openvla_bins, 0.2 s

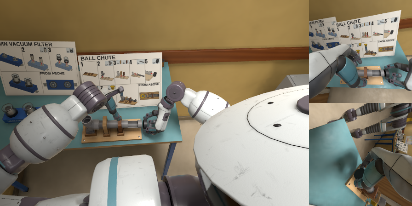R -41 109 1084, -71 21 67, 5 97 -26, 27, tips 24 24 154, 22 87 155, 9 56 78. L -174 36 936, 30 61 73, 42 61 -67, 61, tips 21 -17 153, 30 -98 154, 5 -99 155. Base. Camera 1803, 5 -58 -81

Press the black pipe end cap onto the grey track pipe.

125 127 126 128 128 128 27 128 128 128 128 128 128 128 128 128 128 128 128 128 128 128 131 128 128 128 128 128 128 128 128 128 128 128 128
